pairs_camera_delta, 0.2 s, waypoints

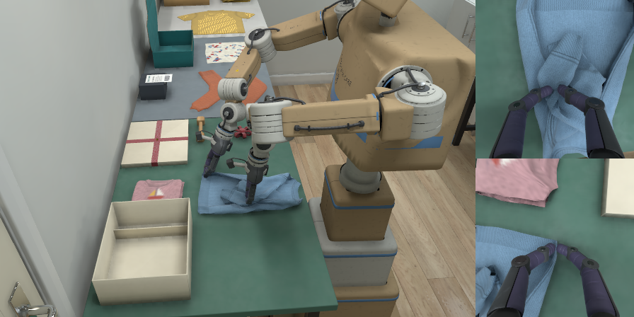R -105 47 1393, -39 82 42, -14 -51 85, 0, tips 0 -7 147, 0 10 147. L 33 119 1279, -16 76 63, -1 -64 77, 7, tips 0 13 146, 0 -11 146. Base. Camera 1694, -1 -80 -60

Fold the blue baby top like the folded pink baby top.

R: position x=-1 y=+0 z=+0 rotation rx=+0.0 ry=+0.0 rz=+0.0 thumb thumb_x=+0 thumb_y=+19 thumb_z=-10 index index_x=+0 index_y=-25 index_z=-13 | L: grip=+1 thumb thumb_x=+0 thumb_y=+0 thumb_z=+0 index index_x=+0 index_y=-1 index_z=+0 | base forward=+0 left=+0 turn_left=+0.0
